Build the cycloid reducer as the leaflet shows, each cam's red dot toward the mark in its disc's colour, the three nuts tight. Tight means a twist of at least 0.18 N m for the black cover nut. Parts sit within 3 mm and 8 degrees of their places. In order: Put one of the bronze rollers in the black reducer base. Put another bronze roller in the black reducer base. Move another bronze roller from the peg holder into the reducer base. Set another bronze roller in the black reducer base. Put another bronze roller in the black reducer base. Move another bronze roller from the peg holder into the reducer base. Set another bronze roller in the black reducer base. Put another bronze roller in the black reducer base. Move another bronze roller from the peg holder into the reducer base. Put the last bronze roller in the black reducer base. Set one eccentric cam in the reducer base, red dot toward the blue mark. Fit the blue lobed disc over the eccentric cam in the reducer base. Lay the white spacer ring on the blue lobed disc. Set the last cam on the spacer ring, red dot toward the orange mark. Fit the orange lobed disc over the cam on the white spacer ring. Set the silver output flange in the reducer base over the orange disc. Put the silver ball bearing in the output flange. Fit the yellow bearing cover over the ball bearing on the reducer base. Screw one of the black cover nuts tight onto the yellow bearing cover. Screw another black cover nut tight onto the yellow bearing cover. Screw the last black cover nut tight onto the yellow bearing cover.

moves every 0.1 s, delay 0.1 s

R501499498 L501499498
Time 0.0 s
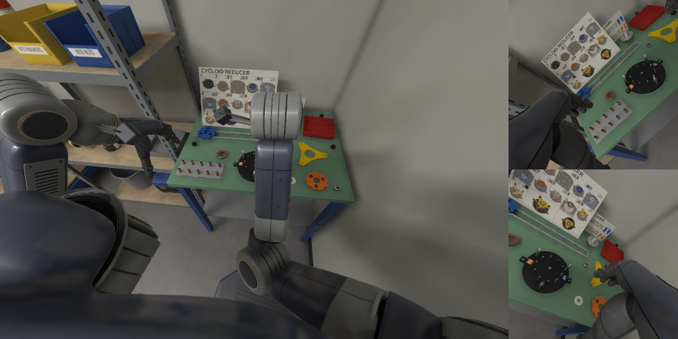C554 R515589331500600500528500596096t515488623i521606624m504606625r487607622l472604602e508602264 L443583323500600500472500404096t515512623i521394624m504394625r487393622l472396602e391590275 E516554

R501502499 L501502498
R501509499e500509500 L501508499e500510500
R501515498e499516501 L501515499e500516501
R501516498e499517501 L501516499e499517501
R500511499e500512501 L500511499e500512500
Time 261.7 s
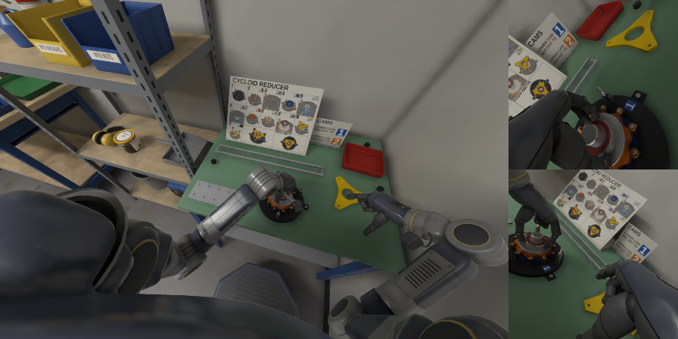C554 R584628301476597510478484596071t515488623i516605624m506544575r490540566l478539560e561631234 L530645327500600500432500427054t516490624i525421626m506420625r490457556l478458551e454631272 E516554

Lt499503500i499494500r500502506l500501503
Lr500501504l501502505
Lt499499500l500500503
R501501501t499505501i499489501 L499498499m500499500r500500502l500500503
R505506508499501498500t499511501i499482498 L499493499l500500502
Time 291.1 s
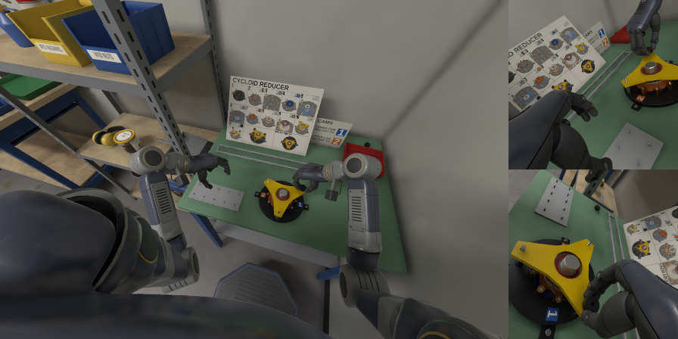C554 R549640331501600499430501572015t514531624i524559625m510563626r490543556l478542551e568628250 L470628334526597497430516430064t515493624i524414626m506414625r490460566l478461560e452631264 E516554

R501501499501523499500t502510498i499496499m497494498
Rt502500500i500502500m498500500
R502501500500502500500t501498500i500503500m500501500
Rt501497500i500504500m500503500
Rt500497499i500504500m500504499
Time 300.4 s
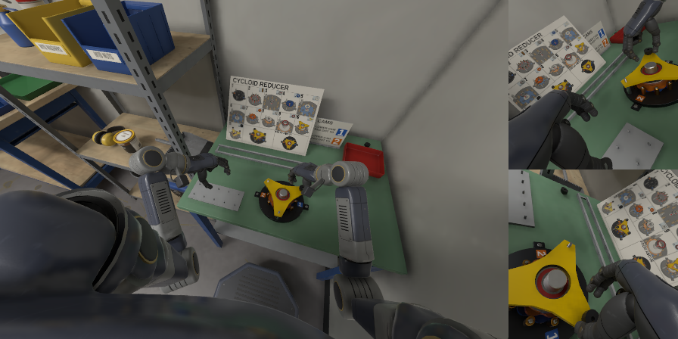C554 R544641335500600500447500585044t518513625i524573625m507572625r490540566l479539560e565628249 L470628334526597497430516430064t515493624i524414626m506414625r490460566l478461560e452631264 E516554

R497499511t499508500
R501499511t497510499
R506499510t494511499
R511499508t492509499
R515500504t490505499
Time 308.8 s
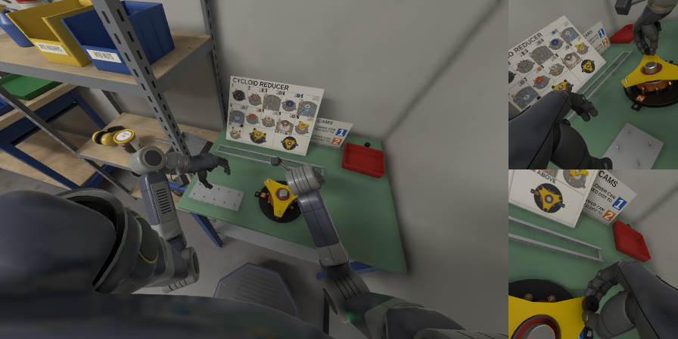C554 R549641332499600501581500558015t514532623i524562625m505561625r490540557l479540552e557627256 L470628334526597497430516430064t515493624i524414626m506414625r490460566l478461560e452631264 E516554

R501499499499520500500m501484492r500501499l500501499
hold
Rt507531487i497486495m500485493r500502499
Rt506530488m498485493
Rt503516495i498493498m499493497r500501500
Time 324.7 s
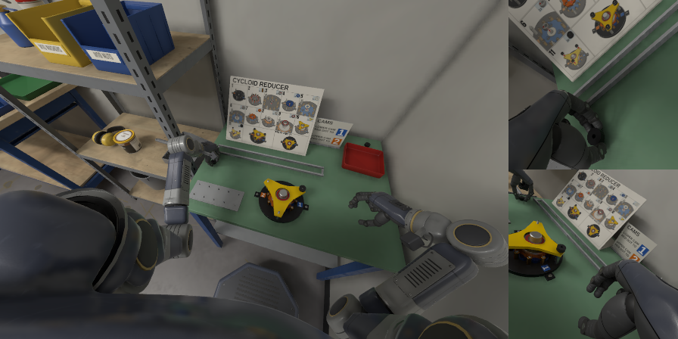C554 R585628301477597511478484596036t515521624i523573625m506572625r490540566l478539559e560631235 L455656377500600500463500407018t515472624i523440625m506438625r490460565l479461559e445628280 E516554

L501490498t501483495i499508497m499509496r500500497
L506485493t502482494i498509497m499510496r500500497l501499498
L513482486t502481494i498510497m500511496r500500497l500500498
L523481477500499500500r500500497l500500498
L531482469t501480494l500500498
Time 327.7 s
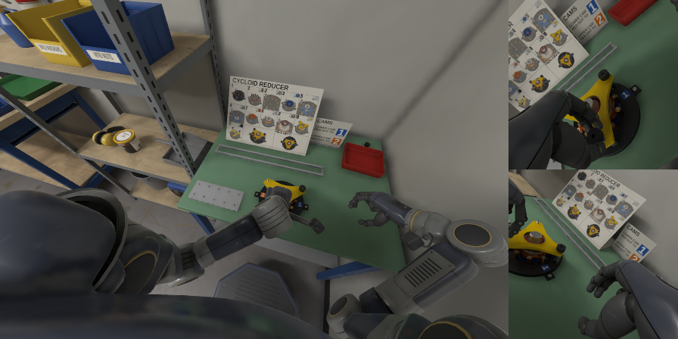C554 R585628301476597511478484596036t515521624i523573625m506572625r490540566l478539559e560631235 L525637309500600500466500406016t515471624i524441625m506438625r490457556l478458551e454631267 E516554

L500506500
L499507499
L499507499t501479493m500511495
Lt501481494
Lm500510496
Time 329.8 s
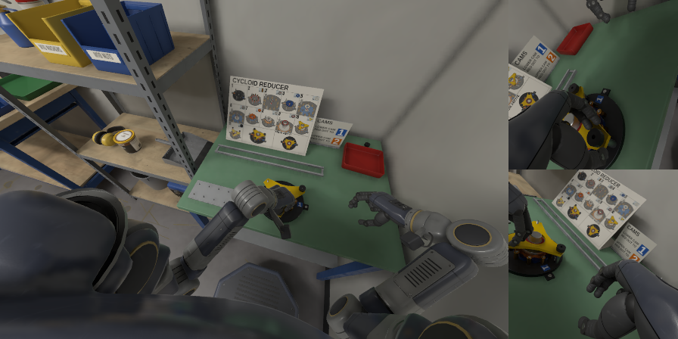C554 R585628301476597511478484596036t515521624i523573625m506572625r490540566l478539559e560631235 L525640308500600500419500441037t515481624i524429625m506429625r490458560l479461554e451632256 E516554

Lt500498500i500499500r500500503l500500502
Lr500500502l501500502
Lr500500502
Ll501500502
hold
L500500500r500501501l500500501
L503499503l500500501
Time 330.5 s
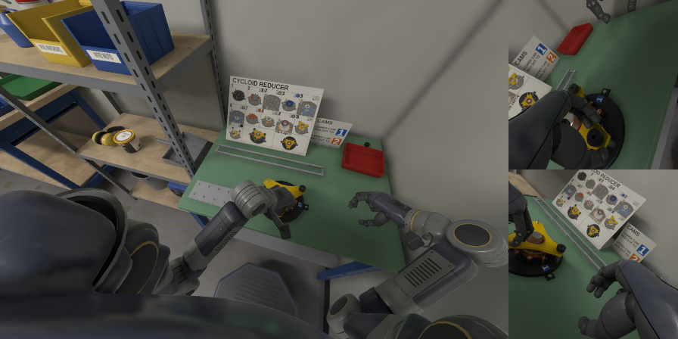C554 R585628301476597511478484596036t515521624i523573625m506572625r490540566l478539559e560631235 L525640309500600500419500441036t515479624i524428625m506428625r490459565l479461559e451632256 E516554

L507498507500500501500
L504499509
L500499511
L501499512t498493499
L505499511t498490499
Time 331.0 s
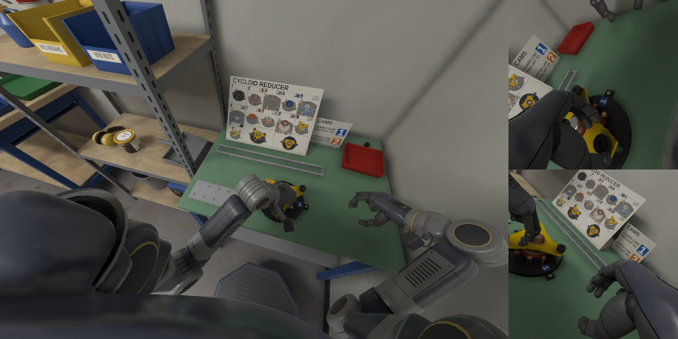C554 R585628302477597511478484596036t515521624i523573625m506572625r490540566l478539559e560631235 L527640313499600499419499441044t516487625i524428625m506428625r490460566l479461559e453632263 E516554

L509499509t499487499e501498517
L513499504t502485499
L513499498t506485499
L512500493
L508500489t507496500
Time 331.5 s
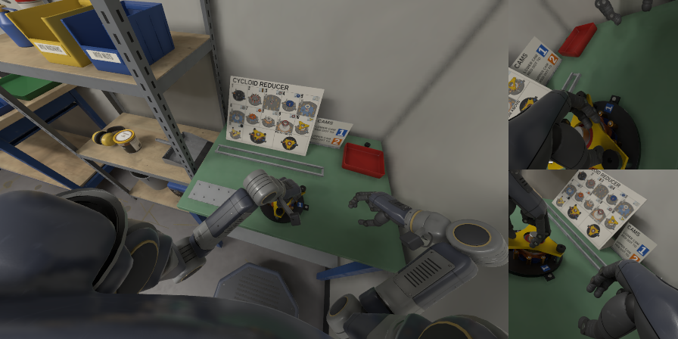C554 R585628301476597511478484596036t515521624i523573625m506572625r490540566l478539559e560631235 L532640315499600499419499441028t513471623i524428625m506428625r490460566l479461559e454631270 E516554

L502499488t504502500
L497499488t500506501
L494500490t499508501
L490500492t498509501
L487501495t497511501
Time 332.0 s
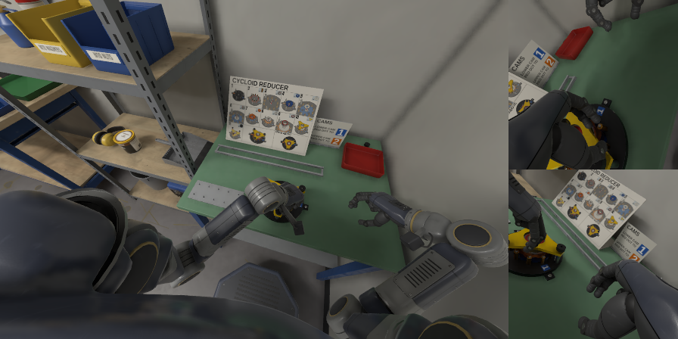C554 R585628301476597511478484596036t515521624i523573625m506572625r490540566l478539559e560631235 L532639310500600500419500441028t518471623i524428625m506428625r490460566l479461559e453631267 E516554

L486501501t495511501
L487500505t494510501
L490500510t492507501
L494501513
L500500513t493498500
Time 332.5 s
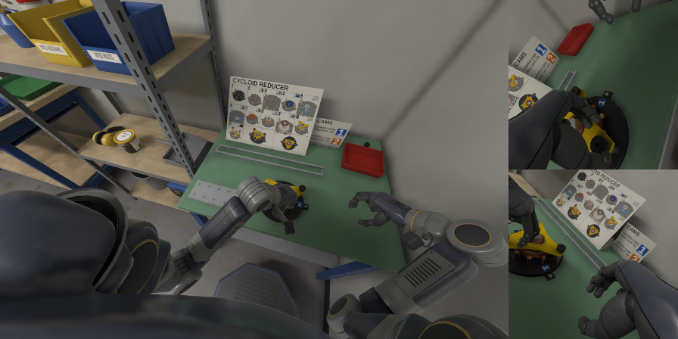C554 R585628302476597511478484596036t515521624i523573625m506572625r490540566l478539559e560631235 L527640312500600499419499441045t515488625i524428625m506428625r490460566l479461559e452632263 E516554

L505499511t495494499
L508499508t498491499
L511500504t501489499
L512499499t504489499
L511499494t507489499
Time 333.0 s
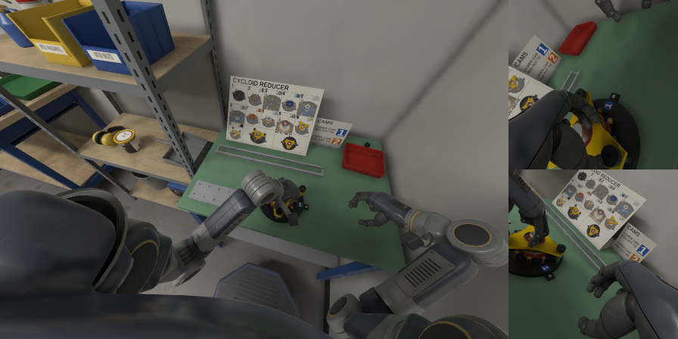C554 R585628301477597511478484596036t515521624i523573625m506572625r490540566l478539559e560631235 L531640316499600500419499441039t506482624i524428625m506428625r490460566l479461559e454631269 E516554

L508499490t510491500
L504500486t511496501
L499501485t509502501
L494501487t507506501
L490500492t504508502
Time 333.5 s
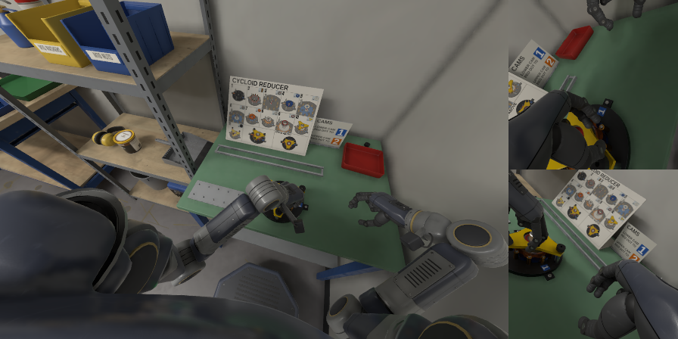C554 R585628301476597511478484596036t515521624i523573625m506572625r490540566l478539559e560631235 L532640311500600500419500441027t518470623i524428625m506428625r490460566l479461559e453631268 E516554

L488500496t500508501
L488500501t497507501
L489500505t495507501
L491500509t493506501
L494500512t491503500
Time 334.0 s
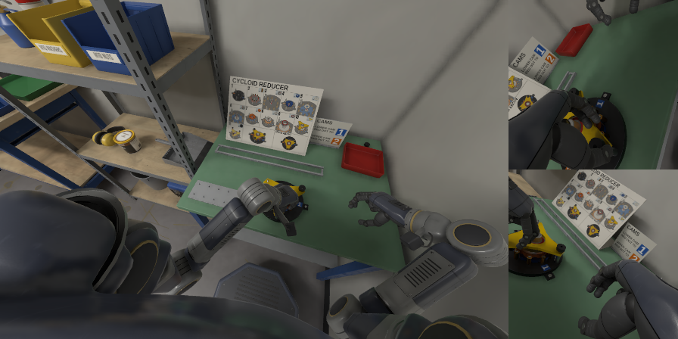C554 R585628302476597511478484596036t515521624i523573625m506572625r490540566l478539559e560631235 L527640311500600499419499441040t522483625i524428625m506428625r490460566l479461559e452632262 E516554

L499500513t490499500
L505500512t491494499
L509500509t494490499
L512499504t498488499
L513499499t502488499
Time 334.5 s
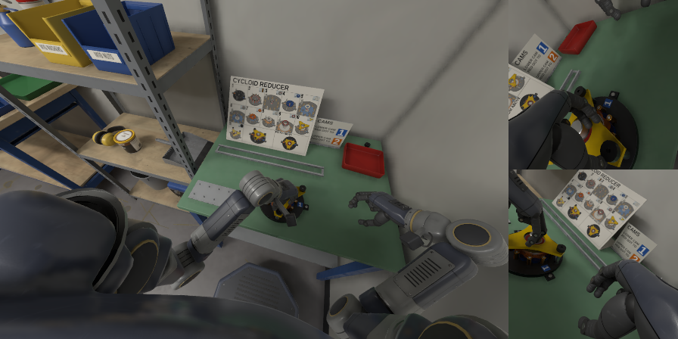C554 R585628301477597511478484596036t515521624i523573625m506572625r490540566l478539559e560631235 L530640316499600500419499441042t507485624i524428625m506428625r490460566l479461559e454631268 E516554

L512499494t506489499
L508499489t508492500
L504500486t509497500
L499500486t509502501
L494500487t507506501
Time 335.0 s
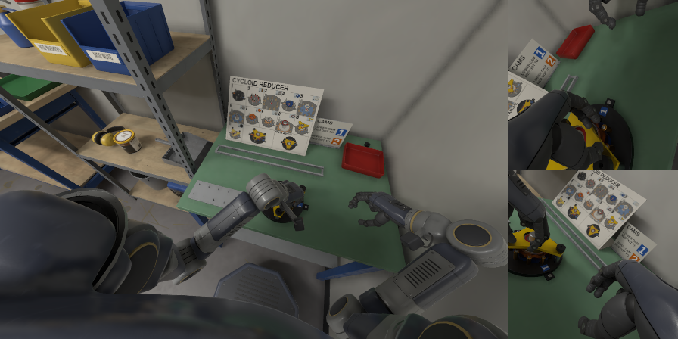C554 R585628301476597511478484596036t515521624i523573625m506572625r490540566l478539559e560631235 L533640312500600500419500441026t515469622i524428625m506428625r490460566l479461559e454631268 E516554

L490500490t505509502
L488501495t501511502
L488501500t498511502
L488500504t495510502
L492500504t493508501
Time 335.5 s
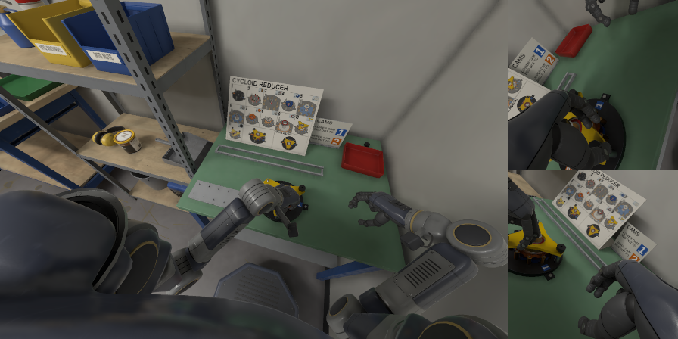C554 R585628302476597511478484596036t515521624i523573625m506572625r490540566l478539559e560631235 L528640310500600499419499441036t522479625i524428625m506428625r490460566l479461559e452632262 E516554

L496500503t492505500
Lt492501499
Lt493499499
Lt495496499
Lt497495500
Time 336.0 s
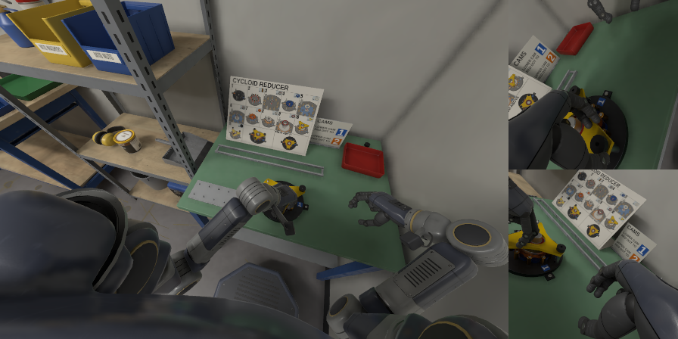C554 R585628301476597511478484596036t515521624i523573625m506572625r490540566l478539559e560631235 L527640310500600500419499441042t513485624i524428625m506428625r490460566l479461559e452632261 E516554

L500500500t499494500
L499500504t499493500
L498500509t500492499
L501500512t500491499
L506499511t501489499
L510499507t502488499
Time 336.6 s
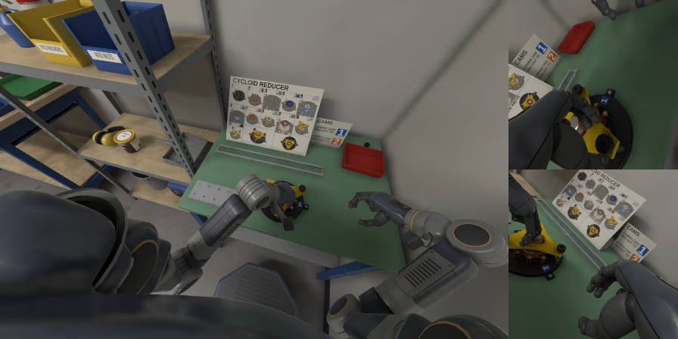C554 R585628302477597511478484596036t515521624i523573625m506572625r490540566l478539559e560631235 L527640314499600500419499441041t511484625i524428625m506428625r490460566l479461559e453631265 E516554

L512499502t504488499
L513499497t506491499
L511500493t507495499
L507500489
L503500488t503502500
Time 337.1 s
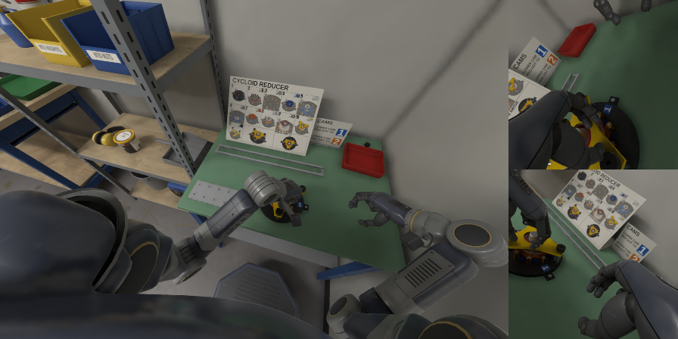C554 R585628301476597511478484596036t515521624i523573625m506572625r490540566l478539559e560631235 L532640315499600500419499441029t515471623i524428625m506428625r490460566l479461559e454631269 E516554

L498500488t502505501
L494499490t499506501
L490500492t498507501
L487500495t497509502
L486500500t495511502
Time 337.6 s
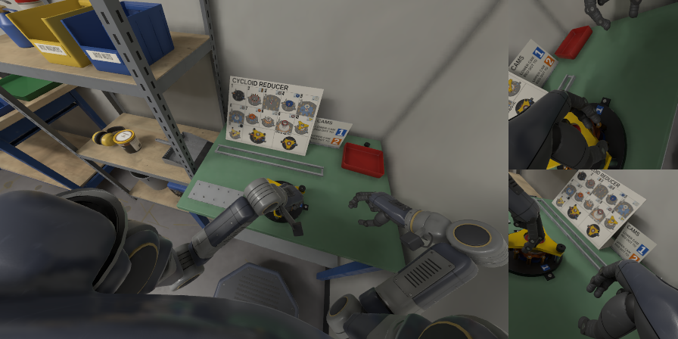C554 R585628301476597511478484596036t515521624i523573625m506572625r490540566l478539559e560631235 L531640309500600500419500441029t520472623i524428625m506428625r490460566l479461559e452632263 E516554

L487500505t494510501
L490501510t492508500
L494501513t492503500
L500500513t493499499
L505499512t494495499
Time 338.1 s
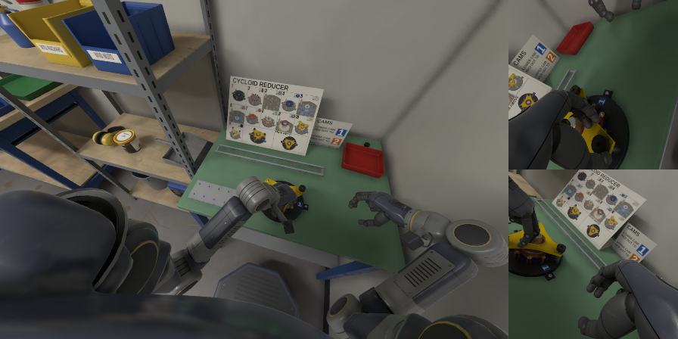C554 R585628302476597511478484596036t515521624i523573625m506572625r490540566l478539559e560631235 L527641312499600499419499441044t516487625i524428625m506428625r490460566l479461559e452632262 E516554

L509499508t497492499
L511499504t500489500
L512499499t504488500
L511499494t507488500
L508499490t510491500
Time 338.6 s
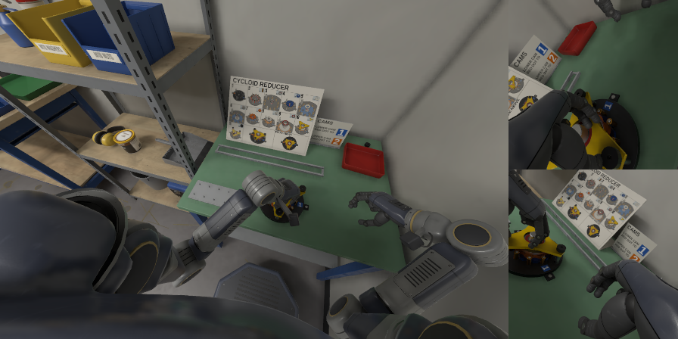C554 R585628301477597511478484596036t515521624i523573625m506572625r490540566l478539559e560631235 L532640315499600500419499441037t506480624i524428625m506428625r490460566l479461559e454631269 E516554

L505500487t511496500
L499500486t509502501
L494500487t507505501
L490500491t503507501
L487500496t500508501
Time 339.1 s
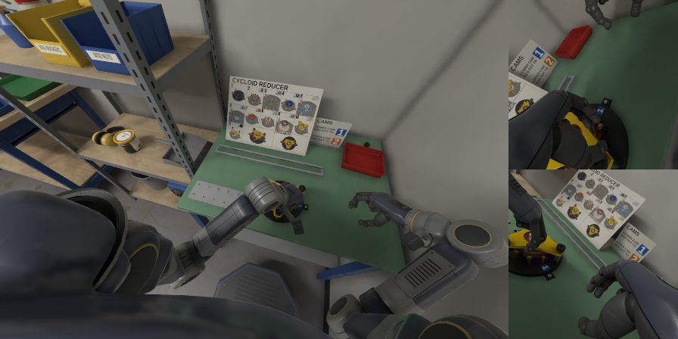C554 R585628301476597511478484596036t515521624i523573625m506572625r490540566l478539559e560631235 L532640310500600500419499441028t520471623i524428625m506428625r490460566l479461559e453632264 E516554

L484500498t498508501
L483500499500499500500t495507501
L487500499500492500500t493506501
L494500499500486500500t495501500
L498500498500483500500t498499499
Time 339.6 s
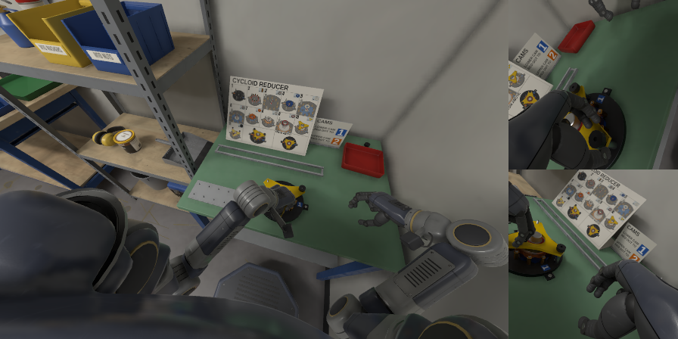C554 R585628301476597511478484596036t515521624i523573625m506572625r490540566l478539559e560631235 L525641309500600499425499434038t516481625i524428625m506428625r490460566l479461559e451632257 E516554

L498500498501483500500t499498499
L499500498501489500500
Lt500499500
hold
hold
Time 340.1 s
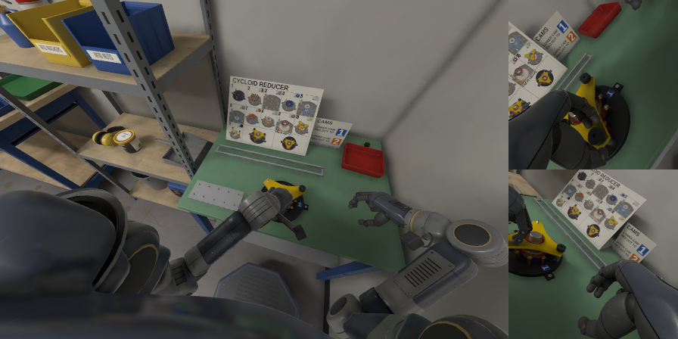C554 R585628301476597511478484596036t515521624i523573625m506572625r490540566l478539559e560631235 L525641309500600500439500421036t515479624i524428625m506428625r490460566l479461559e451632256 E516554

hold
hold
L498500498
hold
hold
hold
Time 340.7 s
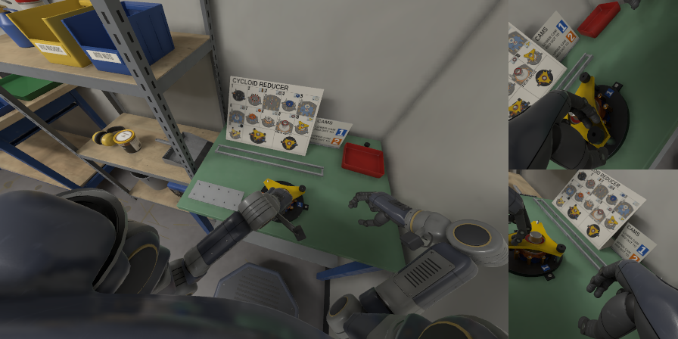C554 R585628301476597511478484596036t515521624i523573625m506572625r490540566l478539559e560631235 L524641308500600500439500421036t515479624i524428625m506428625r490460566l479461559e451632256 E516554

Lt500496500i500505500m500504500
hold
Lt500496500i500505500m500504500
Lt500497500i500505500m500504500
Lt500497500i500505500m500504500
Lt500497500i500505500m500504500
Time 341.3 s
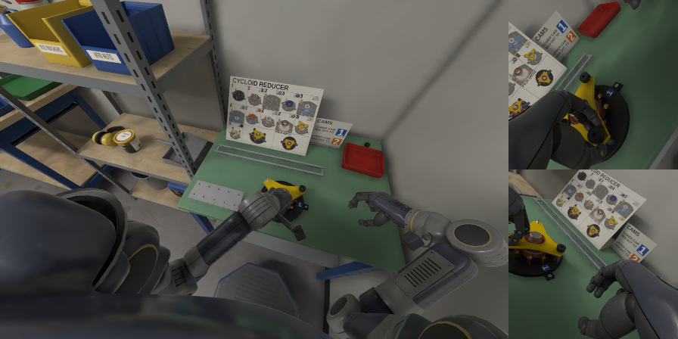C554 R585628301476597511478484596036t515521624i523573625m506572625r490540566l478539559e560631235 L524641308500600500439500421023t515473624i524436625m506434625r490460566l479461559e451632256 E516554

Lt500497500i500505500m500504500
Lt500496500i500500499m500499500
Lt500495499i499504499m500502499
Lt502481494i498511496m500509496r500499498l500499498
Lt503470488i497518494m500516493r500500497l501500497
Lt504466484i497520492m499518491r500500497l501499497
L499499499499511500500m499518492r500500497l501499497
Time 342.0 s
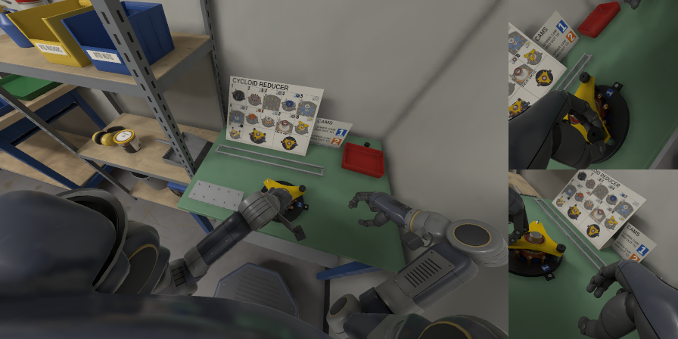C554 R585628301476597511478484596036t515521624i523573625m506572625r490540566l478539559e560631235 L524641308500600500439500421016t515469624i524440625m506437624r490460563l479461557e451632256 E516554

L499499499499531500500r500500497
L500500499500546500500r500500497l500500498
L500500499501551500500r500499497l500500498
L500500499500553500500e503499540
L500500499500555500500t504468486i496518493m500516493r500499497l500499498
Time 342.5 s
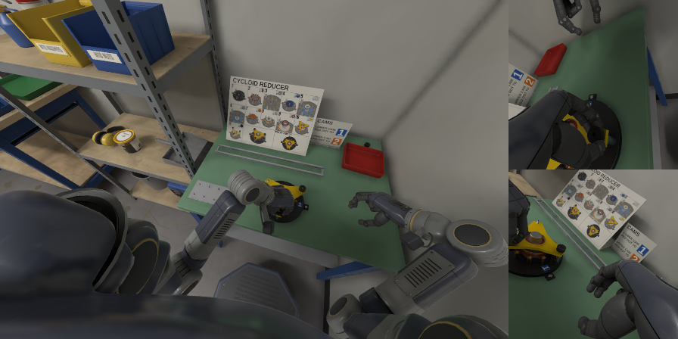C554 R585628301477597511478484596036t515521624i523573625m506572625r490540566l478539559e560631235 L524641308499600500401499490015t515469624i525440625m506438624r490459559l479460553e453631265 E516554

L500499499500555500500i496517493l500499498
L500499498499554500500t503466484i495518492r500499498
L500500498499554500500l500499499
L500499498500554499500r500499499e506474557
L499499498500546499500e501471552
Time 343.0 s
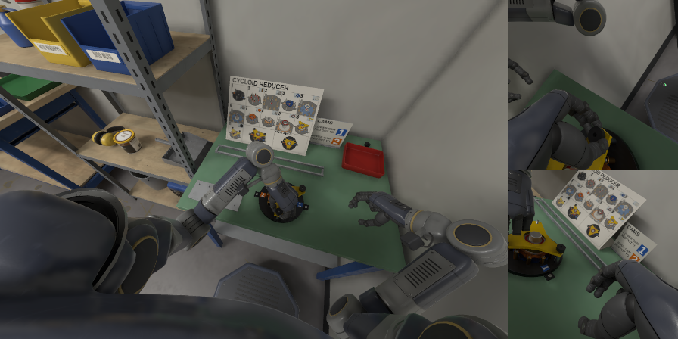C554 R585628301477597511478484596036t515521624i523573625m506572625r490540566l478539559e560631235 L524641308499600501433499574015t522469624i522439625m506441624r490458556l478458551e455626288 E516554

L498499499499524500500t494465484i498520492m499511494
hold
L498499498500501500500t491467484
hold
Lt494480493i499513496m501507497
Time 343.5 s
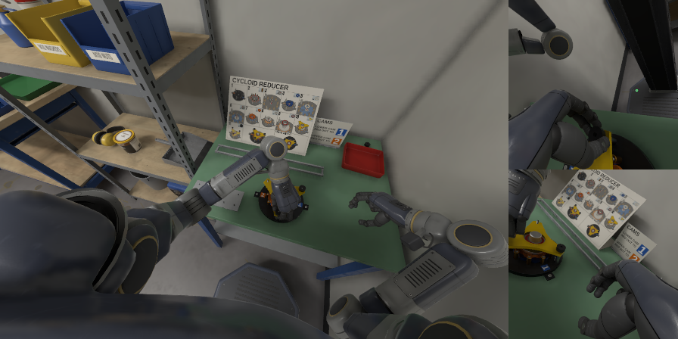C554 R585628301476597511478484596036t515521624i523573625m506572625r490540566l478539559e560631235 L524641308500600500459500591013t523468623i522438625m504441624r490458556l478458551e455618302 E516554

Lt499496499i500502499m500501499
Lt501501500i500499500m500499500
Lt500502500i500498500m500498500
Lt500503500i500497500m500497500
Lt498505500i500494500m500494500r500501501l500501501
Lt495507501i501493500m501490501r500503503l500500503
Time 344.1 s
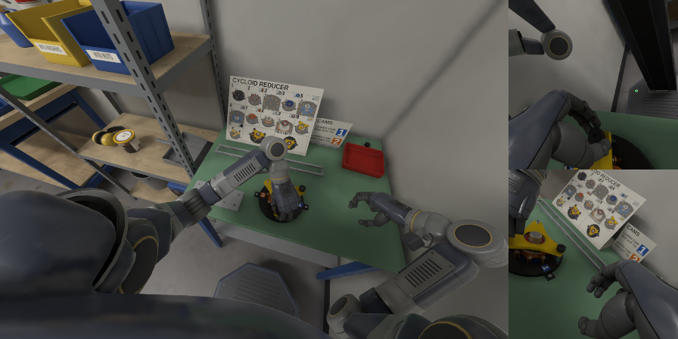C554 R585628301476597511478484596036t515521624i523573625m506572625r490540566l478539559e560631235 L524641308500600500459500591023t524473624i522433626m504436624r490458556l478458551e455618302 E516554

Lt493505501m501493501r500502506l500501504
Li501498500m501496501l501503504
Lt496501500r500500503l501502505
L500500500500492500500i501500500r500500502e492500499
L500500499500472500500m501500500r500500502e481508486
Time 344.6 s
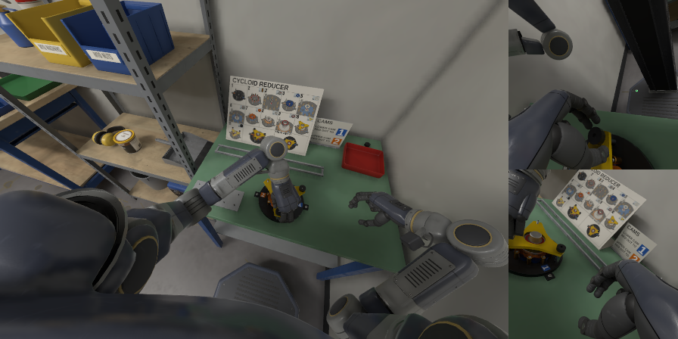C554 R585628301476597511478484596036t515521624i523573625m506572625r490540566l478539559e560631235 L524641308499600500455500589034t516478625i523429626m506429625r490460563l479461558e454618302 E516554

L499500499501456500500r500500502l500500502
L498500498501451499500r500500502
L499499499500458499500t500495500i500506500m500505500r500500502
L500498500500477500500
L500499500t500495500i500506500m500505500
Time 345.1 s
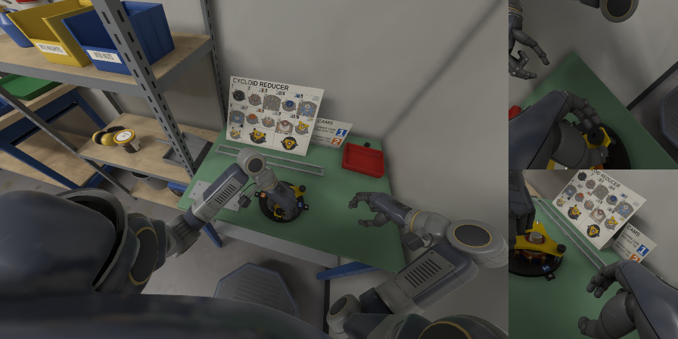C554 R585628301476597511478484596036t515521624i523573625m506572625r490540566l478539559e560631235 L524641308500600500408500539029t515475625i524432626m506432625r490460565l478461560e448627285 E516554

L500500500500500500500t500495500i500507500m500505500
Lt500495500i500506500m500505500
Lt499500500m500505500
Lt500495499i499505499m500502499
Lt501480494i498512496m499508496r500499498l501500498
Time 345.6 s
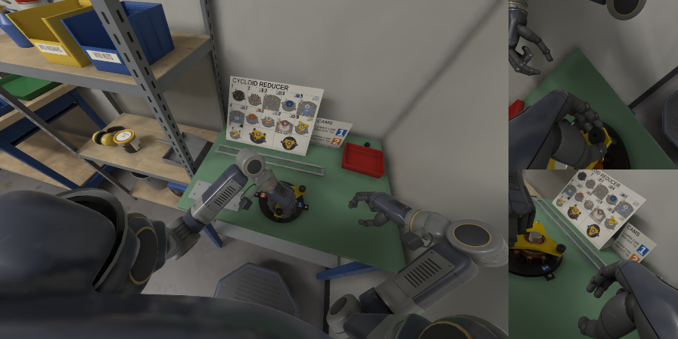C554 R585628301476597511478484596036t515521624i523573625m506572625r490540566l478539559e560631235 L524641308500600500407500537020t515473625i524438626m506438626r490460566l478461560e448627283 E516554

Lt503467487i497517493m499514493r500500497l501500497
Lt505461482i496521491m499517492
L499500499500508500500r500500497l501500497
L500500499500528500500r500500497
L500500499500544500500i497521491r500500497l500500498
